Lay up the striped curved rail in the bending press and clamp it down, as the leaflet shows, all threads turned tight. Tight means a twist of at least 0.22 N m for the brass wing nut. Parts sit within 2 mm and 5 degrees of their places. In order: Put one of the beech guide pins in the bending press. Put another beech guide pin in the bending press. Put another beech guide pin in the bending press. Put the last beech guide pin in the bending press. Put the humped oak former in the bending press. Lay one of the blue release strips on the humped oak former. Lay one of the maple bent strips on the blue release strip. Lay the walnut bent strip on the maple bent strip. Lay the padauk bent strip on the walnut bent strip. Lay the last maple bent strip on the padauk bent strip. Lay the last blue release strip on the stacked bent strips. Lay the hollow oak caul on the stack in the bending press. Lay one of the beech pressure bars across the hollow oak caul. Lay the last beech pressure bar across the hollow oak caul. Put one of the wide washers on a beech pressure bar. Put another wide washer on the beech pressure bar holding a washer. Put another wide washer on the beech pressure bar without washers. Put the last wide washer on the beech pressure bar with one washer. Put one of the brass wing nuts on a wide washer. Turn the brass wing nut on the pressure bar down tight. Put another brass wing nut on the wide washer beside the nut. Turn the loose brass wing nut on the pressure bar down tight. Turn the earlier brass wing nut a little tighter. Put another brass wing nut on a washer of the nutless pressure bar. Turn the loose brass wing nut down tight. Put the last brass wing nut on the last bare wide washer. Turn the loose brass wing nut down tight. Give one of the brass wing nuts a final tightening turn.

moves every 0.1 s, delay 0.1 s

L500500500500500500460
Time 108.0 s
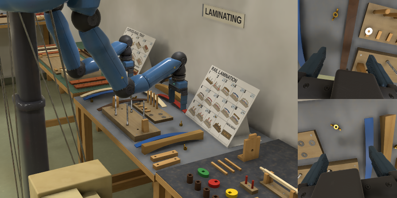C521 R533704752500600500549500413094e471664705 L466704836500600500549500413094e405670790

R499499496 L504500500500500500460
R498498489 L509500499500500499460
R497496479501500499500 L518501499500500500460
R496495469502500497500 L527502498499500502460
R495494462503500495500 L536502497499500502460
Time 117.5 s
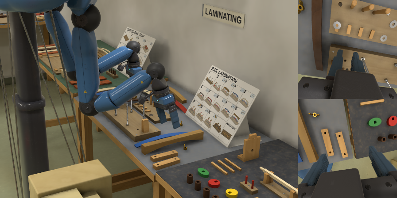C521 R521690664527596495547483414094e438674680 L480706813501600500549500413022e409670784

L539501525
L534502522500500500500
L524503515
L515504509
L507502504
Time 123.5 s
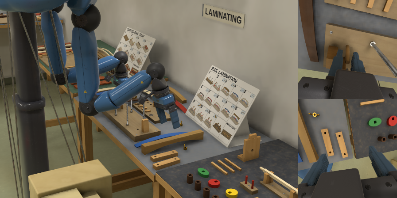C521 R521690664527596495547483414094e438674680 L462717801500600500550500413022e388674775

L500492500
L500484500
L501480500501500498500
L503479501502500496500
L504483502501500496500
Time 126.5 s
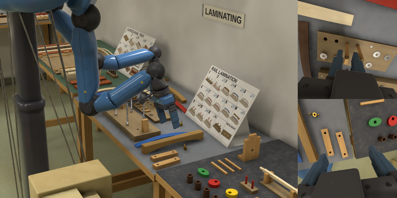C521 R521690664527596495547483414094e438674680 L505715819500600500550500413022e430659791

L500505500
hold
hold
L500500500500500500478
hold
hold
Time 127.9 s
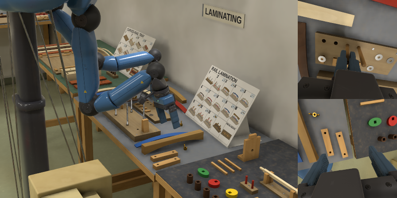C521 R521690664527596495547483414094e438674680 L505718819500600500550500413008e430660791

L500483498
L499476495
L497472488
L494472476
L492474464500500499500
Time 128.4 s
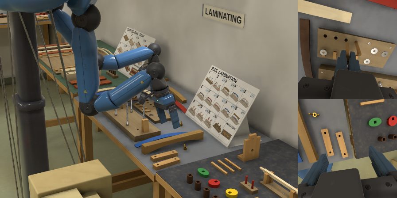C521 R521690664527596495547483414094e438674680 L504708816500600500550500413009e429660790

L491475458501500495500
L492476455501500491500
L492476454501500489500
L492476454500500488500
L492476454499500489500
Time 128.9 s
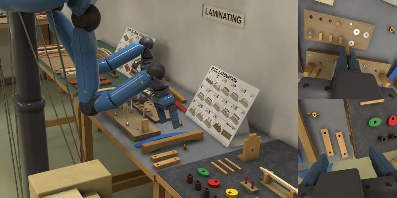C521 R521690664527596495547483414094e438674680 L500694793513599502549496413009e420667780

L492476454498501489500
L492476453497501489500
L493476454496501491500
L493482458496501493500
L493489463496500496500
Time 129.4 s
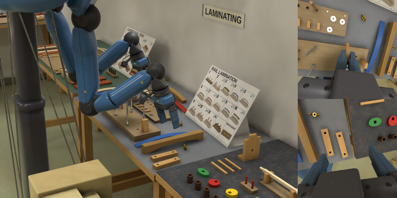C521 R521690664527596495547483414094e438674680 L495680768533594499546483413009e410670772

L494499472496500500500
L495508479498501503500
L494520479499501506500
L493530477499500508500
L492537475500500510500
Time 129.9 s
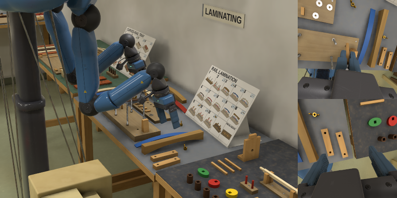C521 R521690664527596495547483414094e438674680 L491682752531595494546479414008e408671769

L491540474501501511500
R500500500 L492535477501500510500
L493528483501500509500
L494522489502500509500
L495518492503500509500
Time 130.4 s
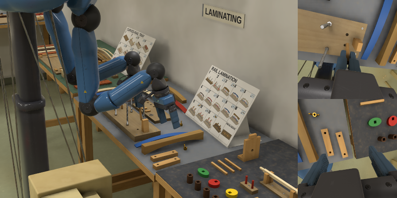C521 R521690664527596495547483414094e438674680 L487702739513599496549490413008e408670765

L496514495502500508500
L498509498501500506500
L499505499501500503500
hold
hold
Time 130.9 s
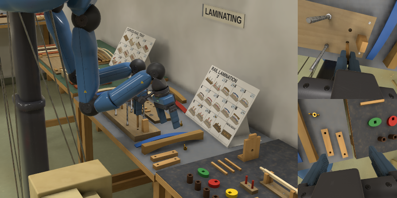C521 R521690664527596495547483414094e438674680 L485709737500600500550500413008e412669763

hold
L500504500
L500509500
L500511500
L500511500
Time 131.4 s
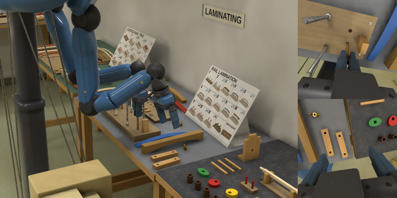C521 R521690664527596495547483414094e438674680 L485712737500600500550500413008e412669763

L499513500
L499512500
L499507500
hold
hold
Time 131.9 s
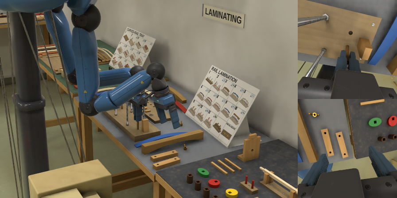C521 R521690664527596495547483414094e438674680 L485717737500600500550500413008e411670764

L500500500500500500514
hold
hold
hold
hold
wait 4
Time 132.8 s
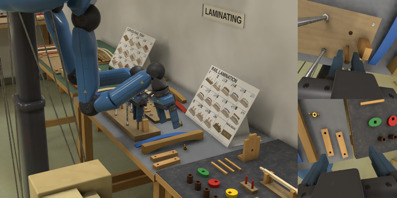C521 R521690664527596495547483414094e438674680 L485717737500600500550500413022e411669764

L500493500
L500484500
L500476502499500499500
L502471505499500498500
L506471513499500495500
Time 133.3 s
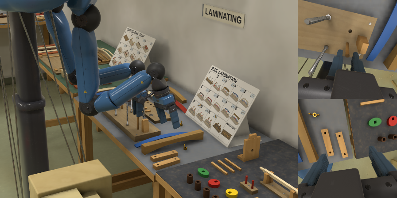C521 R521690664527596495547483414094e438674680 L486709737502600499550498413022e411669764

L509473522498500492500
L510476528498500492500
L511480531499500493500
L513486535501500495500
L513492539502500498500
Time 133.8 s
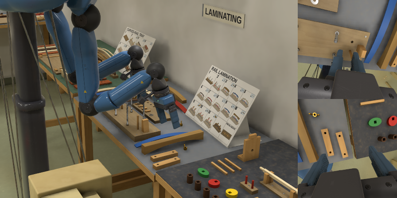C521 R521690664527596495547483414094e438674680 L492695754515599497549490413022e411670769

L514499543502500501500
L514506546502500503500
L513510547502500505500
L512511547502500507500
L512511546501500508500
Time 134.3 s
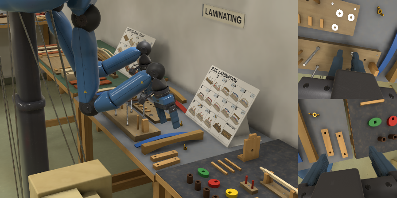C521 R521690664527596495547483414094e438674680 L499697776509600499549495413022e417668774

L513511545500500508500
L513511545500500505500
L514511545
L512511540
L510510534
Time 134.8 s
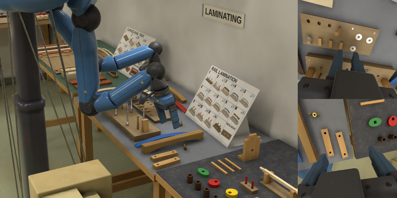C521 R521690664527596495547483414094e438674680 L506704802500600499549499413022e429661783

L507508524
L505507514
L503504505
hold
hold
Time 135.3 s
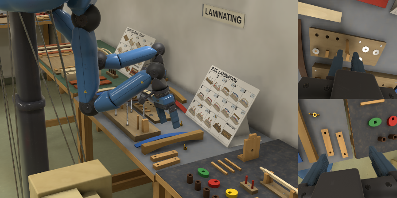C521 R521690664527596495547483414094e438674680 L509708811500600499549500413022e433658788

hold
L499505500
L499512500
L500517500
L500520500
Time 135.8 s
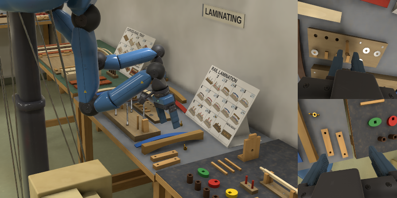C521 R521690664527596495547483414094e438674680 L509711811500600500549500413022e433658788

L500516500
L499511500
L500505500
hold
hold
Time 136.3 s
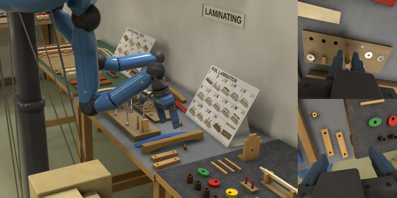C521 R521690664527596495547483414094e438674680 L509718811500600500549500413022e433659788

L500500500500499500478
hold
hold
hold
L499499500
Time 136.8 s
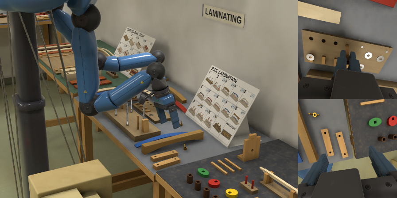C521 R521690664527596495547483414094e438674680 L509718811500600500550500413009e433659788

hold
hold
hold
L500493500
L500485500
L500477500
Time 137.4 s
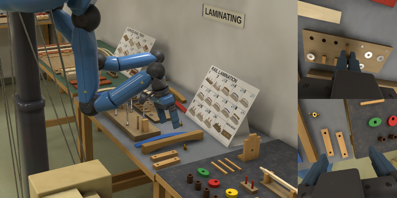C521 R521690664527596495547483414094e438674680 L509717811500600500550500413008e432659788

L500472500
L500476500
L500484500
L500492500
hold
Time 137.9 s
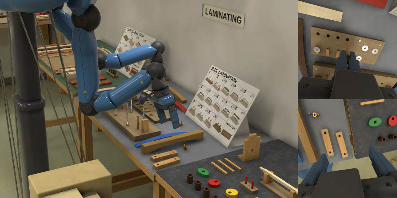C521 R521690664527596495547483414094e438674680 L509704811500600500550500413008e433658789

hold
hold
B504503494
B511507483
B519512473
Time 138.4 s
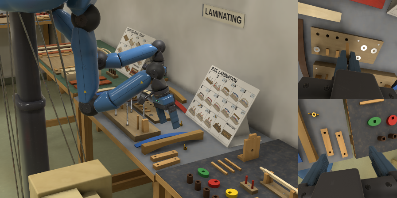C521 R520690663527596495546483413094e438674680 L511704810500600500548500413008e434658789

B525516465
B530519458
B532520454
B532519454
B529517458
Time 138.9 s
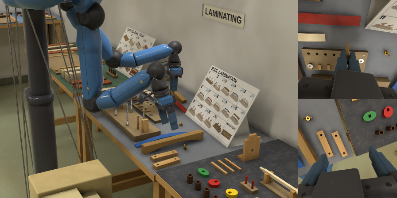C521 R521690661525596491532483407094e440674689 L534705808500600499535499406008e453658797

B524515464
B518512473
B511507483
hold
hold
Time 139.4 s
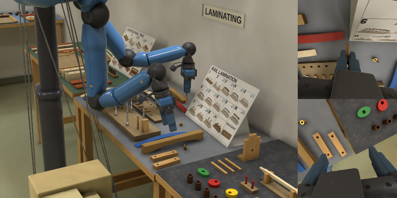C521 R520690658524596488522483404094e444674695 L549705803500600499524500403008e469658801

hold
hold
hold
hold
L495501495
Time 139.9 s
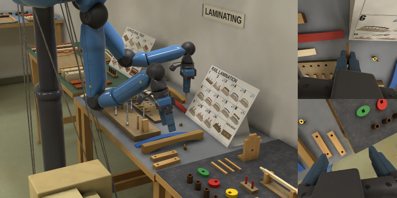C521 R520690658524596488522483404094e444674695 L548704802500600500525500403008e469658801

L488500486
L480499476
L472499468
L468500464
L466501461
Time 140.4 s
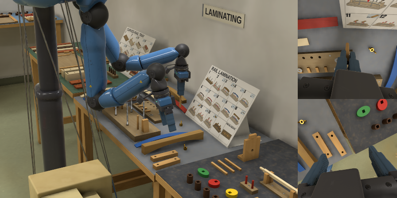C521 R520690658524596488522483404094e444674695 L538704791501600500525500403008e461663797

L465502460
L465502460
L465501460
L465500459
L467500461499500500500
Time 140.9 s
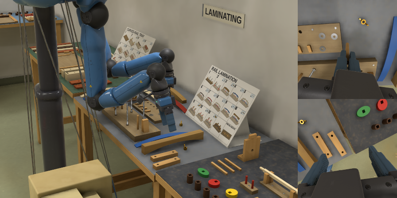C521 R520690658524596488522483404094e444674695 L518705768500600500525500403008e446669792

L470501465499500498500
L476501472498500497500
L482500477497500498500
L482501477498500499500
L479501476
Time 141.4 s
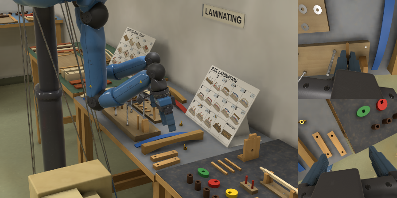C521 R520690658524596488522483404094e444674695 L503705750504600497525496403008e435672790

L481502479500500501500
L486503484500500502500
L489507489501500503500
L492509492502500503500
L496506496
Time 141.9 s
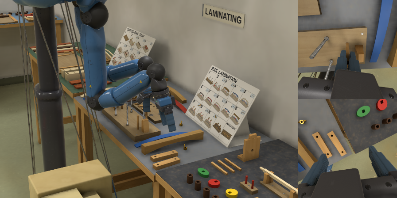C521 R520690658524596488522483404094e444674695 L495708742501600499525499403008e433672789

L499501499500500501500
hold
hold
L500505501
L499509501
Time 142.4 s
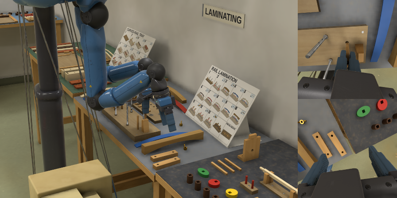C521 R520690658524596488522483404094e444674695 L495709742500600499525499403008e433672788

L499511500
L500511500
L500512500
L500512500
L500507500
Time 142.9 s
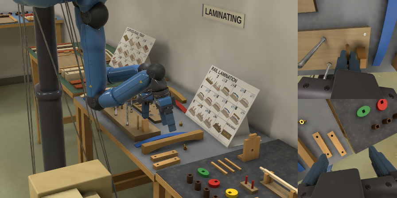C521 R520690658524596488522483404094e444674695 L494716742500600500525500403008e432672789

L500502500
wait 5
L499499499
hold
hold
L500500500500500500514
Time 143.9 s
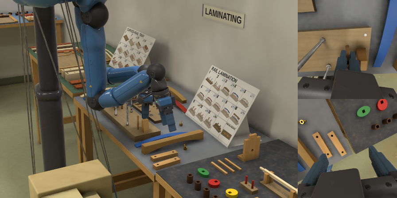C521 R520690658524596488522483404094e444674695 L494717742500600500525500403008e431672789

hold
hold
hold
hold
hold
L500492500
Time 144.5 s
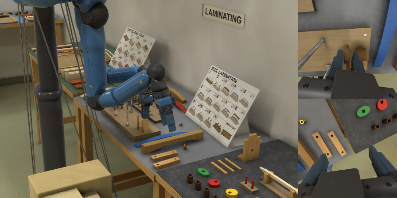C521 R520690658524596488522483404094e444674695 L494717742500600500525500403022e432672789

L500483500499500499524
L501478500497500497500
L502475501496500494500
L503474505496502493500
L505474510496504493500
